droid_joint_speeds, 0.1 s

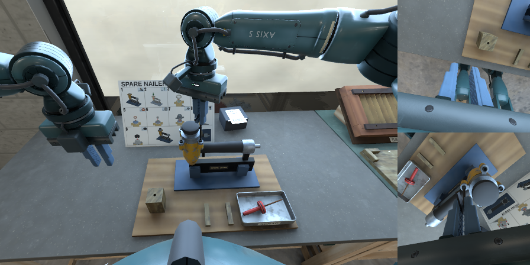R joints 108 16 -98 85 -72 89 98, 470 -27 316, -1 0 -100, 50 86 -1, 4. L joints 117 54 -107 124 -75 85 -114, 366 201 288, 1 -1 -100, -1 -100 1, 19. Torso joints 458. Base. Head -3 42. Camera 113 -4 592, 74 -4 -67, -5 -100 0

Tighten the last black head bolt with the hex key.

[-0.13, 0.06, 0.20, 0.06, -0.13, 0.12, -1.96, 1.00, 0.00, 0.00, 0.00, 0.00, 0.00, 0.00, 0.00, 0.82, 0.000, 0.000, 0.000, 0.00, 0.00, 0.00]
